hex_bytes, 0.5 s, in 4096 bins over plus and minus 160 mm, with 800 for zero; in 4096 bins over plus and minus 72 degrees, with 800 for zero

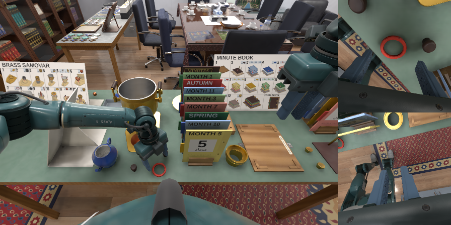R 259 230 231, 0 100 0, 100 0 1, 22. L -47 542 289, 14 98 -12, 71 -1 71, 76. Base. Head 0 45. Camera 610, 0 70 71, 100 0 0

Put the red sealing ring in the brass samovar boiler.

800800800800800800CCF8067D69FD8127FF7FC4F4800800800800800
